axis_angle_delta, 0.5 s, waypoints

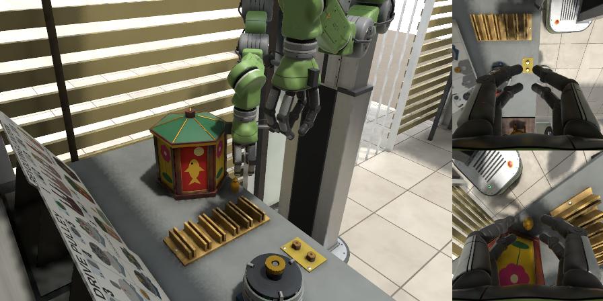R 403 107 84, -1 -1 -100, 60 80 -1, 42, tips 19 -29 146, 18 29 147, -18 29 147, -18 -29 147. L 455 302 293, 0 0 -100, -100 7 0, 15, tips 18 15 146, 18 -16 146, -18 -15 147, -18 15 146. Base. Camera 974 721 610, -55 -67 -50, -77 63 1

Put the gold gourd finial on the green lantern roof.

right position: 0.2 -0.1 -6.8; rotation: 0.82 -0.57 -0.01 0.8; gripper: 4.2; index: 0.0 0.0 0.0; middle: 0.0 0.0 -0.1; ring: 0.0 0.0 0.0
left position: 0.0 0.0 0.0; gripper: 1.5; thumb: 0.0 -0.1 0.0; index: 0.0 0.0 0.0; middle: 0.0 0.0 0.0; ring: 0.0 0.0 0.0
base: 0.0 0.0 0.0
